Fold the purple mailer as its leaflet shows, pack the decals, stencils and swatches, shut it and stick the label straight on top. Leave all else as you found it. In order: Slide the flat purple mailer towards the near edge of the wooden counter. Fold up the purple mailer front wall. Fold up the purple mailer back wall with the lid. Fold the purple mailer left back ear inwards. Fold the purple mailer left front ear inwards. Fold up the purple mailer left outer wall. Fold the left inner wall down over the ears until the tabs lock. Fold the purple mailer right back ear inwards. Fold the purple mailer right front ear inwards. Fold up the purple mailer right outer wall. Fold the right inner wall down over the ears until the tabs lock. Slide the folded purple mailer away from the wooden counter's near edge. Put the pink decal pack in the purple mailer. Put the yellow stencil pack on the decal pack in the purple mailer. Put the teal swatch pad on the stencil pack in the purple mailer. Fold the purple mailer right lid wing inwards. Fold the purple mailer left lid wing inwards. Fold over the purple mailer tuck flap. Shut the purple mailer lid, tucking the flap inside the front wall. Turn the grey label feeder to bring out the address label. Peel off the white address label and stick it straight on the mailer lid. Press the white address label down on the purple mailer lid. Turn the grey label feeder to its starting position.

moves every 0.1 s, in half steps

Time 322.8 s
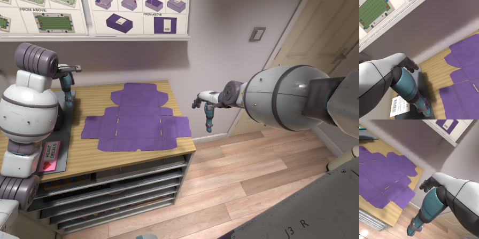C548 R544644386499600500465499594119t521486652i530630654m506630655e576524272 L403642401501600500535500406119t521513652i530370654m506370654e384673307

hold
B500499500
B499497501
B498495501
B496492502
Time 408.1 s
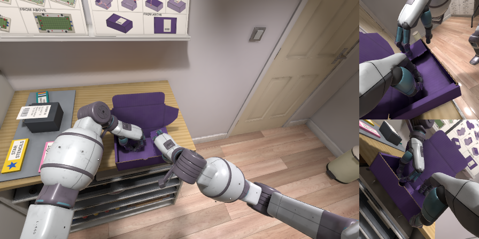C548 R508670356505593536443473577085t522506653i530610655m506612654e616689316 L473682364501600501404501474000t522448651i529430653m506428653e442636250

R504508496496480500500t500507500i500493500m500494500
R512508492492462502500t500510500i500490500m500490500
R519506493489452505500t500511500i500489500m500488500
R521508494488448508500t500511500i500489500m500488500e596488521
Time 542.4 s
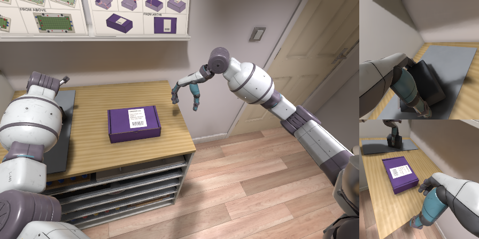C548 R527647408503595469418520553089t521503653i530613654m506613654e649631378 L370673394499600499595500468119t521517650i530364651m506373654e429623274

L504490498502540499500
L504490498502540499500
L504490498502542499500
L503490496500540500500
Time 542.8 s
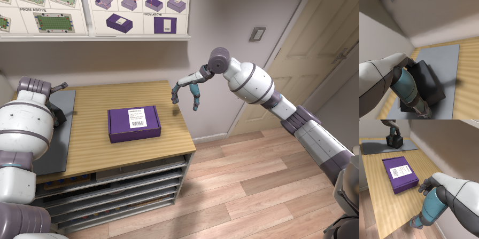C548 R527647408503595469418520553089t521503653i530613654m506613654e649631378 L370673394499600500583501444119t521517650i530364650m506373654e426623268

L503490496500540500500
L501490497502540499500
L501490497502540499500t495472505m500506501
L504490498500540500500
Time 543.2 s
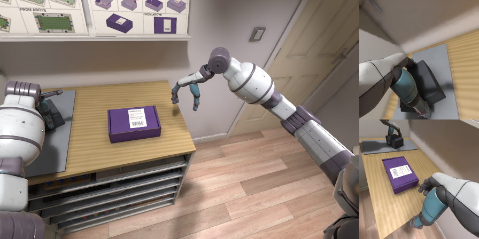C548 R527647408503595469418520553089t521503653i530613654m506613654e649631378 L370673394499600500565500424119t521517650i531364650m507373654e425623264

L504490498500540500500
L504490498501540497500
L503494496501540497500
L504496498500540500500e501492506
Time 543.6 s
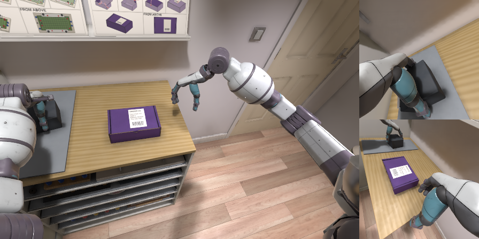C548 R527647408503595469418520553089t521503653i530613654m506613654e649631378 L370673394500600500546500411119t519517650i531364651m507373654e425623264

L504500498500538500500t497473505i500525507
L504502498500532500500
hold
Lt493473505i502526507
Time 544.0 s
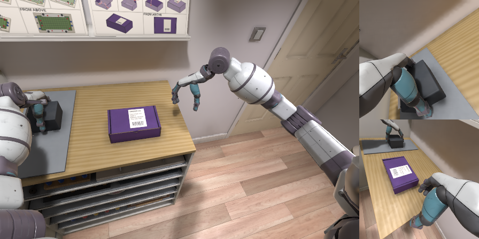C548 R528647408503595469418520553089t521503653i530613654m506613654e649631378 L371673394499600500526500404119t523517650i529363650m506373654e425623266

hold
Lt491474505
hold
Lt494480505i502519506m500504501
L501502497t498492502i501506502m500501500
Lt501498500i500499500m500499500
Lt500498500i500499500
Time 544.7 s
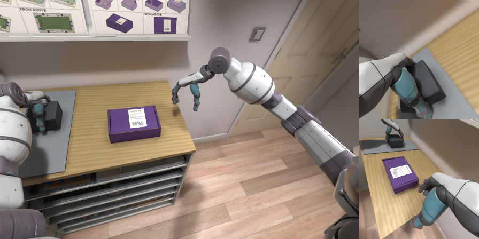C548 R528647408503595469418520553089t521503653i530613654m506613654e649631378 L371673394500600500526500403119t524519650i529362650m506373654e425622266

Lt499501499i501501500m500499500
Li501502500m500499500
Lt499503498i501500499m500497500
Lt499506496i501496496m500492497
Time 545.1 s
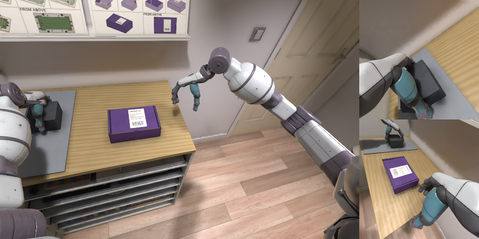C548 R527647408503595469418520553089t521503653i530613654m506613654e649631378 L371674394500600500524500403119t523520648i529361648m506371654e425623266

Lt499504498m500490495
L500500500500502500500t499501499i501498498
Li501501501
Li500502502
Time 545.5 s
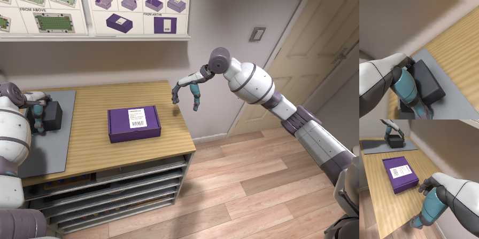C548 R528647408503595469418520553089t521503653i530613654m506613654e649631378 L371674394500600500523500403119t522524646i530358646m506361650e425623266

L500494500i500503503
L499470498
L499444498
L500430500
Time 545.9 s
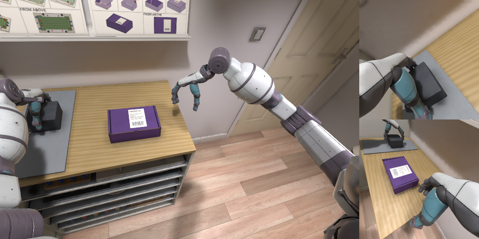C548 R527647408503595469418520553089t521503653i530613654m506613654e649631378 L371670393500600500523500403119t522523646i530361648m506361650e424620266

L505432497
L517440485
L530448470e478484451
L542458450
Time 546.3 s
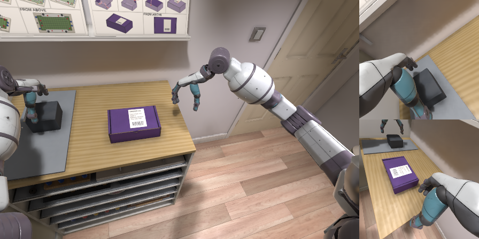C548 R528647408503595469418520553089t521503653i530613654m506613654e649631378 L374654390499600500523500403119t522523646i530361648m506361649e421616260

L552460438
L556464434
L555468439
L535482462
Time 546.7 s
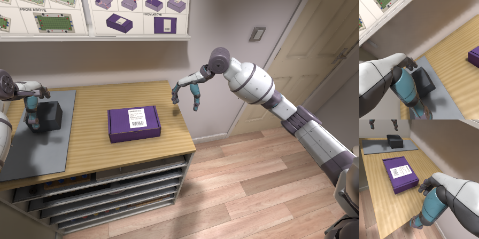C548 R527647407503595469418520553089t521503653i530613654m506613654e649631378 L386646376498600501523501403119t522523646i530361648m506361649e416616242

L512496487
hold
hold
L500500500499500498500
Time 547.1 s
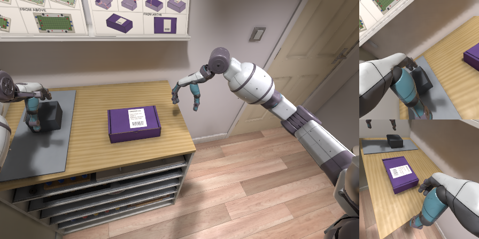C548 R527647408503595469418520553089t521503653i530613654m506613654e650631378 L387646375499600500523500403119t522523646i530361648m506361649e416615240

hold
hold
hold
hold
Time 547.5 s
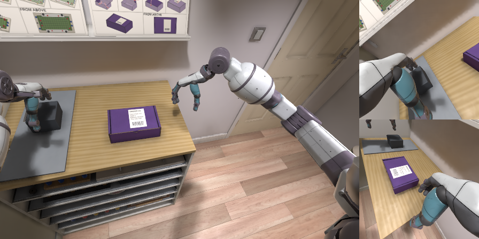C548 R528647408503595469418520553089t521503653i530613654m506613654e649631378 L387646375500600500523500403119t522523646i530361648m506361649e416615240

hold
hold
hold
hold
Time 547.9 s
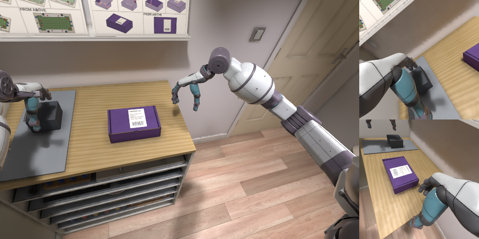C548 R528647408503595469418520553089t521503653i530613654m506613654e649631378 L387646375500600500523500403119t522523646i530361648m506361649e416615240

hold
hold
hold
hold
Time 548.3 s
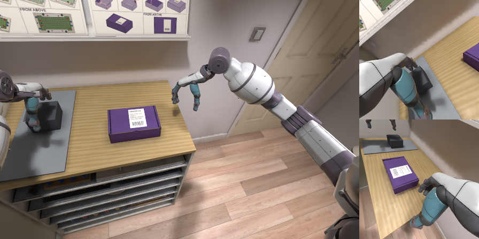C548 R528647408503595469418520553089t521503653i530613654m506613654e649631378 L387646375500600500523500403119t522523646i530361648m506361649e416615240

done
